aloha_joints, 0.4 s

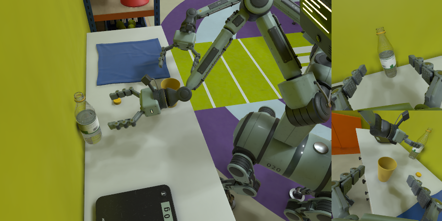R joints 109 14 -113 77 0 48 -84, 544 202 118, -25 87 -42, 96 28 0, 116. L joints 132 -21 135 122 5 -42 42, 602 514 132, 75 63 -21, 64 -77 0, 116. Torso joints 222. Camera 156 867 725, 37 -56 -74, -84 -55 0
[2.305, -0.360, 2.358, 2.131, 0.086, -0.735, 0.734, 1.00, 1.909, 0.238, -1.971, 1.335, 0.004, 0.843, -1.469, 1.00, 0.222]

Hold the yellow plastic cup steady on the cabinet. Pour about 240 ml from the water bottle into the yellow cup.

[2.287, -0.347, 2.356, 2.113, 0.092, -0.736, 0.734, 1.00, 1.900, 0.227, -1.970, 1.331, 0.000, 0.836, -1.471, 1.00, 0.221]
